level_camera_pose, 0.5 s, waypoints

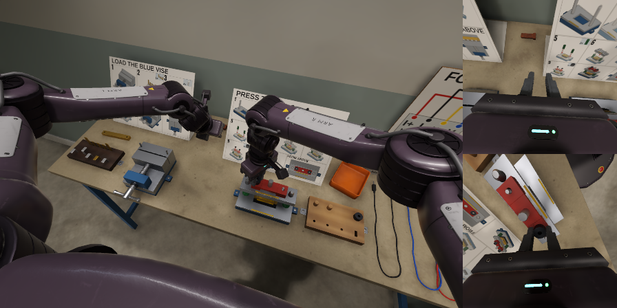R 84 619 365, 1 100 0, -76 1 -65, 24. L -66 575 538, 17 84 52, 95 0 -32, 23. Base. Camera 1617, 0 80 61, 100 0 0
R521655341501600500424501435024 L483644384517584552595500468023 B500500500

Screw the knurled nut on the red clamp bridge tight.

R521656341501600500413501451000 L484644385 B500501500
